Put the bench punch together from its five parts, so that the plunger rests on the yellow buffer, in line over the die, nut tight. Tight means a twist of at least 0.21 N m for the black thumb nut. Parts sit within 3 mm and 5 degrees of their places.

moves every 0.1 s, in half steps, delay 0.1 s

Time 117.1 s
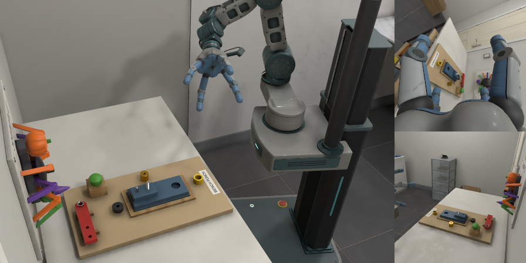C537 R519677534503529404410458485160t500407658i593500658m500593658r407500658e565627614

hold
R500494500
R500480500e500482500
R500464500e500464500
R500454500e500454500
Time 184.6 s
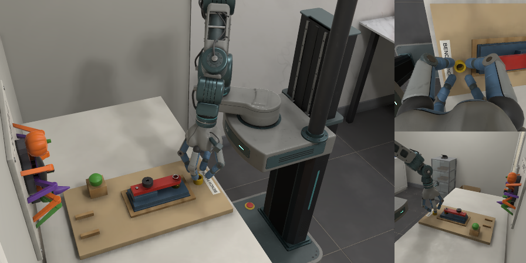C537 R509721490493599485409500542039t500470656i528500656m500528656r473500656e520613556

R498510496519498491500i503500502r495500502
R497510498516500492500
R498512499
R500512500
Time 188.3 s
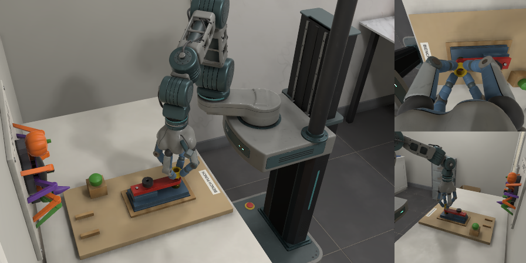C537 R492710479500600500409500541024t500479657i521500657m500522657r479500657e513616541

R500504500
R500506500502500501500
R500508500
R500510500
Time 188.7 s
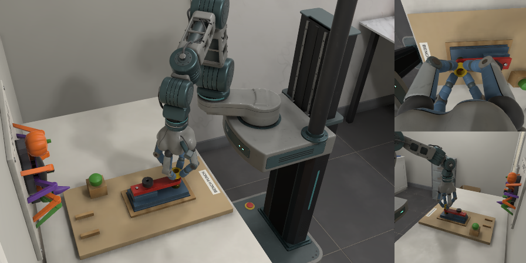C537 R492711479499600500409499541024t500479657i521500657m500522657r479500657e513616541

R500510500
R500508500
R500506500
hold
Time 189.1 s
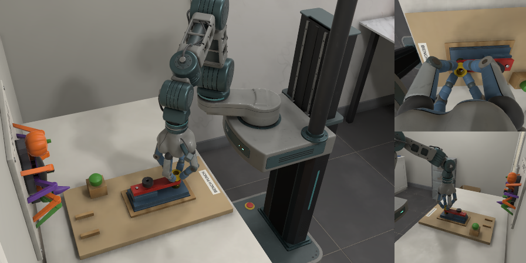C537 R492713479499600501409499541024t500479657i521500657m500522657r479500657e513617540

hold
R500500500t500505498i490500496m500491496r510500496
R500498500t500501499i498500499m500498499r502500499
R500496500t500498500i502500500m500502500r498500500
R500492500t500497500i503500500m500503500r496500500
R500480500t500493500i507500500m500506500r493500500
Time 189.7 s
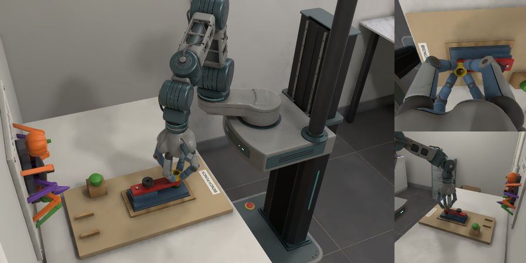C537 R492712479499600501409499541027t500478657i523500657m500524657r477500657e513616540

R496470499499502502500t500482500i517500500m500517500r483500500
R472466502495510506500m500514500
R442470502489520512500r490500500
R418484505481530516500t500497501
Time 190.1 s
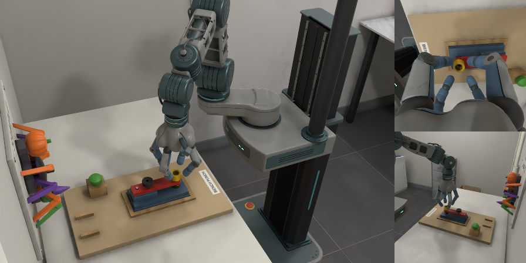C537 R489707478497600499410498544056t500462657i536500658m500537657r463500658e514616542

R406496504475540521500
R400504505471544523500
R400510505466546523500e490506527
R400514505464544519500
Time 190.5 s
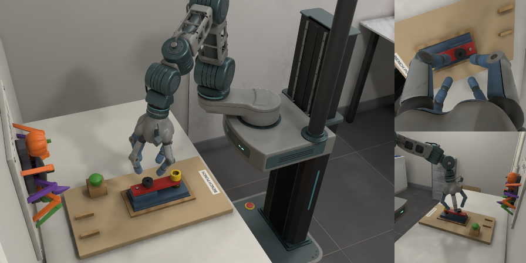C537 R470705479482597485425496567062t500459658i541500657m500540657r460500658e513615548

R400516505467542515500
R404520500474534508500
R411522500480526503500
R426518503487516501500
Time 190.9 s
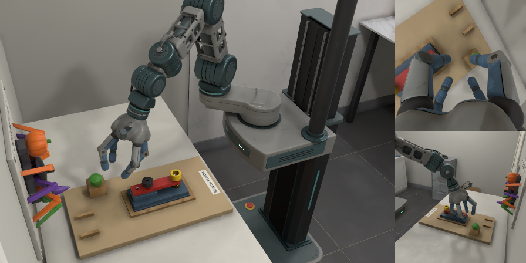C537 R449708479466590473448507585062t500459658i541500657m500540657r460500658e508617550

R444512502
R471508499
R491504499
hold
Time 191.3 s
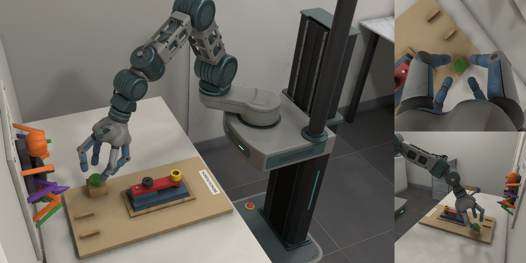C537 R437711479464588470455511588062t500459658i541500657m500540657r460500658e502620547

hold
R500500500501500498500t500506500i495500500m500496501r505500500
R496502495507500493500
R493502493512500487500i495500500m500496500r505500500
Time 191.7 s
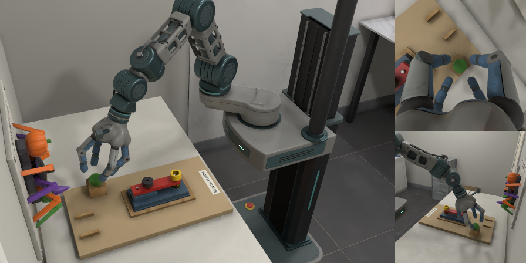C537 R437711479464588470455511588060t500461658i540500657m500539657r461500658e502620547

R490506490516500482500t500503499i496500499m500496499r504500499
R490506493517500480500t500501500i498500500m500498500r501500500
R492508494519500477500
R493508493519500477500
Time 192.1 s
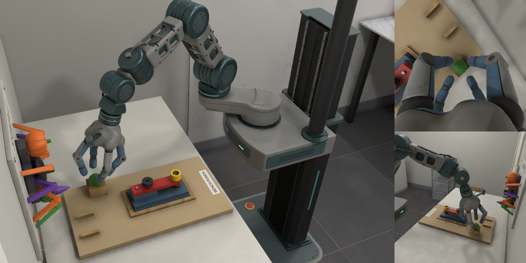C537 R435712478475595480456507589050t500466657i534500657m500535657r466500657e497623540

R492510494519500477500
R494510495518500478500
R495512496517500480500
R496512495514500483500
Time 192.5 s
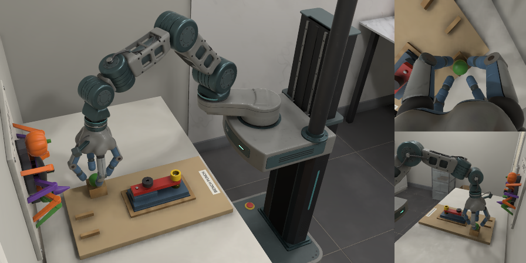C537 R434714477492599494456502590050t500466658i534500657m500535658r465500658e489630530

R497512498
R500512500502500497500
R500510503
R500508500
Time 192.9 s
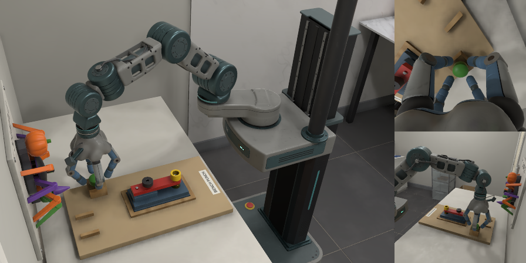C537 R434717477500600500456500590050t500466658i534500657m500535658r465500658e485634525

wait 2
R500500500
hold
Rt500506500i495500500m500495500r505500500
R499500502
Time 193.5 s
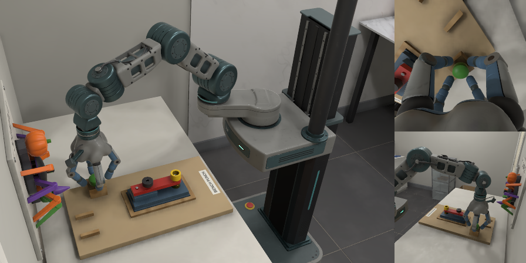C537 R434718477500600500456500590050t500466658i534500657m500535658r465500658e485634525

Rt500506500i495500500m500495500r505500500
Rt500506500i495500500m500495500r505500500
Rt500506500i495500500m500495500r505500500
Rt500501499i495500500m500495500r505500500
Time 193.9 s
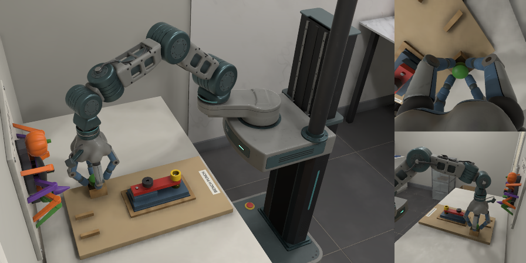C537 R434718477500600500456500590037t500473658i528500657m500529658r471500658e485634525

Rt500503499i499500500m500498499r501500500
Rt500508497i492500497m500491496r508500497
Rt500512495i486500493m500484493r515500493
Rt500514494i481500491m500480491r519500491
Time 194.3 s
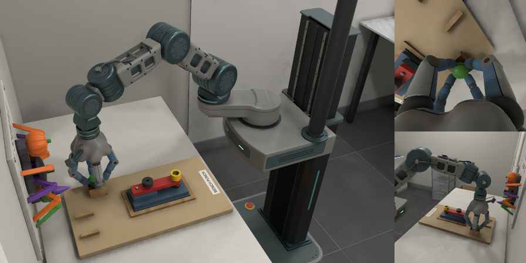C537 R434718477500600500456500590034t500475658i526500658m500528658r473500658e485634525

Ri482500492
Ri483500492
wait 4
R502496501
R502486501
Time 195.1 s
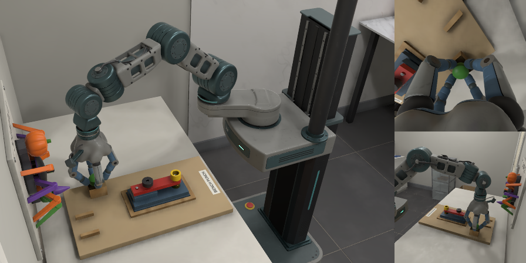C537 R434718477500600500456500590032t500476657i525500657m500527658r474500657e485634525

R499474502
R499460502
R507452500
R532450501
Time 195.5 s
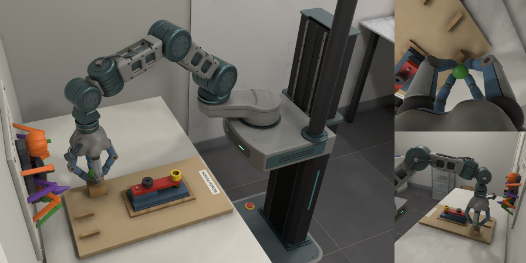C537 R434712477500600500456500590032t500476657i525500657m500527658r474500657e485633525

R562454500e540468524
R586458503
R600464505
R606472503
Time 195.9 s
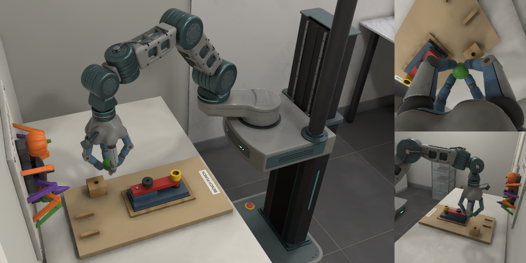C537 R448702478499600500456500590032t500476657i525500657m500527658r474500657e493626530

R608480501
R609484502
R609488502
R606494503
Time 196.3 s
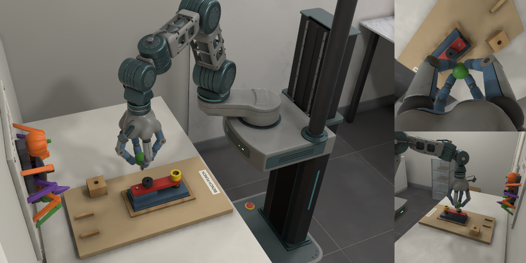C537 R471698478499600500456500590032t500476657i525500657m500527658r474500657e506618538

R598502501
R579508500
R556514501
R527520500
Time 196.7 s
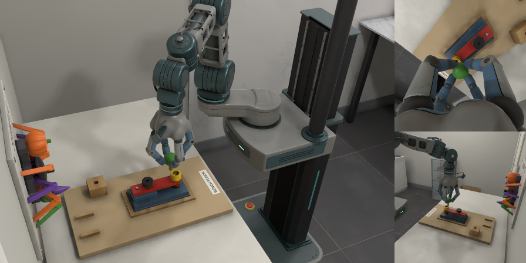C537 R489699479499600500456500590032t500476657i525500657m500527658r474500657e514614543

R507522500
R500516500
R500510500
hold
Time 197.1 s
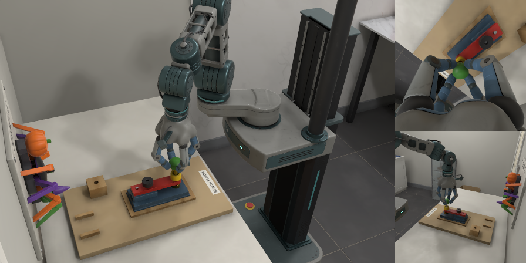C537 R492703479500600500456500590032t500476657i525500657m500527658r474500657e515614543

hold
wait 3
R498502499
R498506499
R498508499
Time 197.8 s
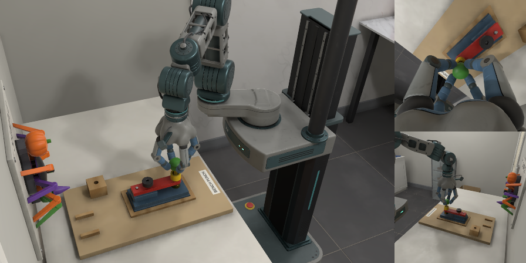C537 R492703479500600500456500590032t500476657i525500657m500527658r474500657e515615543

R500510500
R500510500
R500510500
R500510500
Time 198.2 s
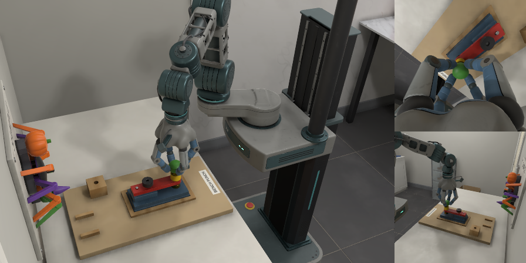C537 R491706478500600500456500590032t500476657i525500657m500527658r474500657e514615542

R500510500
R500510500
R500510500
R500506500
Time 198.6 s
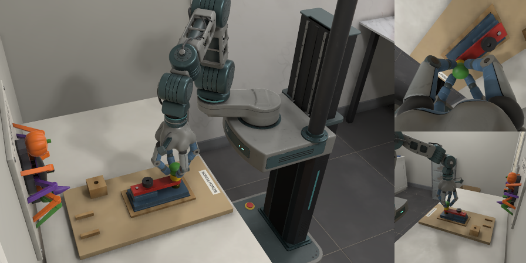C537 R491708478500600500456500590032t500476657i525500657m500527658r474500657e514615541

R500502500
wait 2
Rt500508497i488500495m500486494r513500495
R500498500t500502499i496500498m500496498r504500498
R500494500t500499500i501500500m500501500r499500500
R500490500t500497500i503500500m500503500r497500500
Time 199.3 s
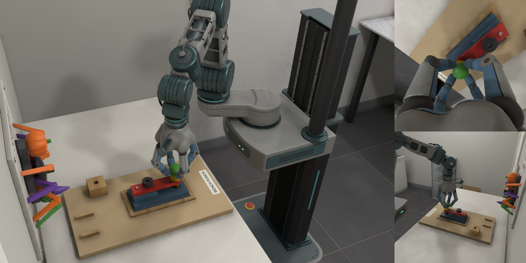C537 R491709478500600500456500590033t500475658i526500657m500527658r474500657e514615541

R500480500t500494500i505500500m500505500r495500500
R499468504t500481499i518500499m500518499r482500499
R496450519491500506500t500478500i521500500m500520500r479500500
R490438537482500512500t500484500m500515500r484500500
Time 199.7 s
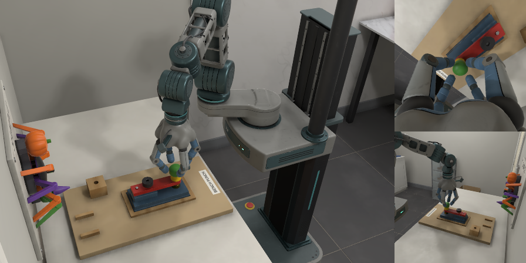C537 R491705478500600500456500590050t500466658i533500657m500535658r466500657e514615542

R484438560476500517500
R479446571473500517500
R477456580472500519500r499500500
R476464581472500519500
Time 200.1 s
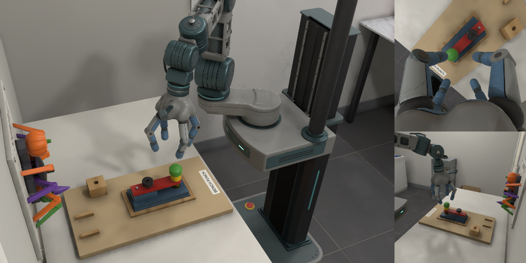C537 R488692489489598483456510589080t500450658i549500657m500549658r451500657e521612565

R480476569478500514500
R484488553487500508500e531504569
R492496529495500504500
R497498510499500502500
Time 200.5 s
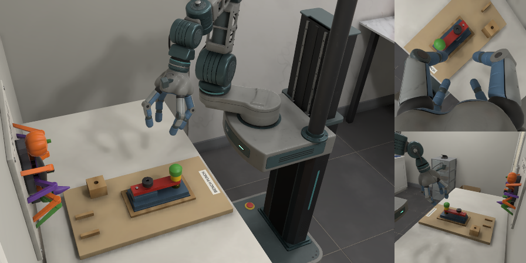C537 R483686503479592467454520587080t500450658i549500657m500549658r451500657e530614588

hold
hold
hold
hold
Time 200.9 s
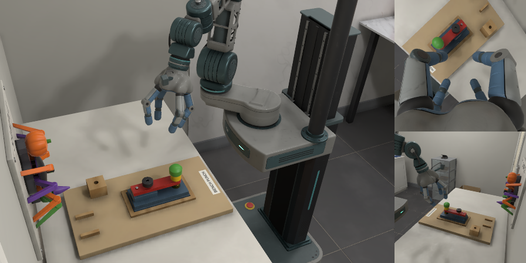C537 R483686504478592467454520586080t500450658i549500657m500549658r451500657e530614589

hold
hold
hold
hold
